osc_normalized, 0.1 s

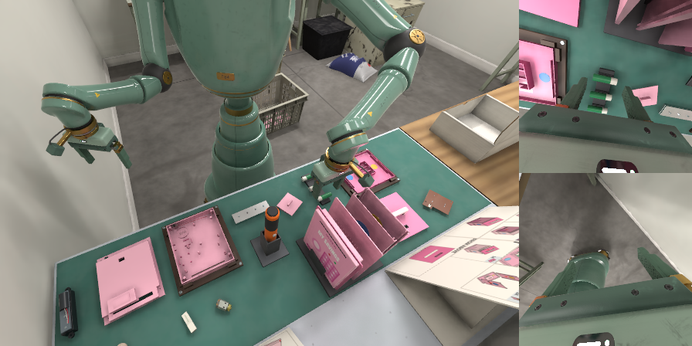R 463 -293 90, 0 0 -100, 0 -100 0, 110. L 438 356 55, 0 1 -100, 57 -82 -1, 64. Camera 860 218 637, -61 -9 -79, -15 99 1

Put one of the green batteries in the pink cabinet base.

[0.000, 0.000, 0.000, 0.000, 0.000, 0.000, -1.00, -0.002, 0.002, -0.040, 0.000, 0.000, 0.000, -0.17]
